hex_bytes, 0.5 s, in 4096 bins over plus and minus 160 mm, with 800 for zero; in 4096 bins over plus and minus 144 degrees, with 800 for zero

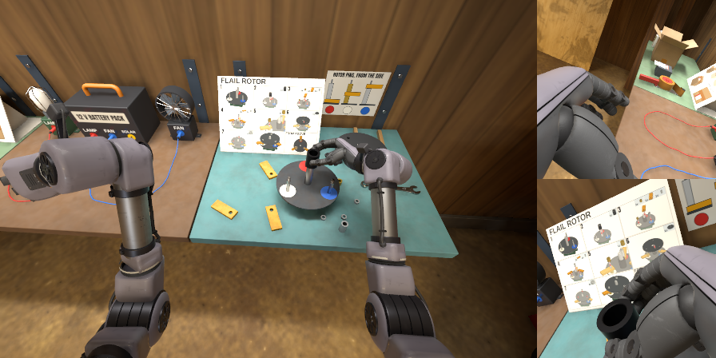R 141 480 507, -86 49 13, 15 0 99, 32, tips 15 23 124, 22 69 125, 5 70 125, -12 43 56, -28 40 51. L -434 326 328, -36 57 73, 90 0 44, 96, tips 15 12 123, 26 -105 124, 5 -106 125, -16 -106 122, -40 -102 103. Base. Head 4 49. Camera 671, 0 76 65, 100 0 0

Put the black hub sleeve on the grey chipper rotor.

77B7F984A801804801D2C800800800800800800800800800800800800800800800800800800800800800000800800800800800800800800800800800800800800800800800800800800
